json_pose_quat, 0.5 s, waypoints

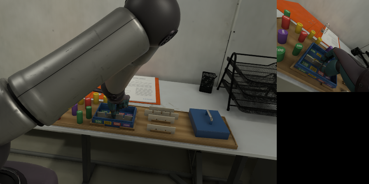R 579 -196 46, 13 -2 -99, 98 -13 13, 1, tips 14 38 123, 23 55 126, 5 55 125, -10 43 56, -22 41 51. Base. Camera -205 -222 538, 90 -7 -44, -4 -100 8
{"arm": {"position": [0.579, -0.196, 0.046], "rotation": [0.047, 0.752, 0.656, 0.043], "gripper": 0.001, "thumb": [0.014, 0.038, 0.123], "index": [0.023, 0.055, 0.126], "middle": [0.005, 0.055, 0.125], "ring": [-0.010, 0.043, 0.056], "little": [-0.022, 0.041, 0.051]}, "base": [0.000, 0.000, 0.000]}

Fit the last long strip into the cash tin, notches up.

{"arm": {"position": [0.579, -0.196, 0.050], "gripper": 0.014, "thumb": [0.015, 0.033, 0.124], "index": [0.024, 0.061, 0.126], "middle": [0.005, 0.062, 0.125], "ring": [-0.010, 0.041, 0.061], "little": [-0.021, 0.039, 0.057]}}
